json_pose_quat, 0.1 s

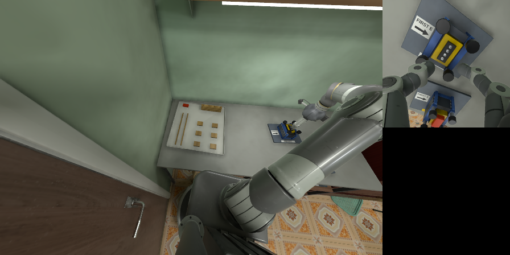R 618 -398 136, 0 0 -100, 67 -74 0, 37, tips 0 -31 176, 30 126 156, 0 29 178, -30 123 158. Base. Camera 7 173 835, 52 13 -85, 24 -97 0
{"arm": {"position": [0.618, -0.398, 0.136], "rotation": [0.000, -0.933, -0.359, 0.002], "gripper": 0.037, "thumb": [0.000, -0.031, 0.176], "index": [0.030, 0.126, 0.156], "middle": [0.000, 0.029, 0.178], "ring": [-0.030, 0.123, 0.158]}, "base": [0.000, 0.000, 0.000]}

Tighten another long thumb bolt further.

{"arm": {"position": [0.624, -0.391, 0.136], "rotation": [0.000, -0.826, -0.564, 0.002], "ring": [-0.030, 0.127, 0.155]}}
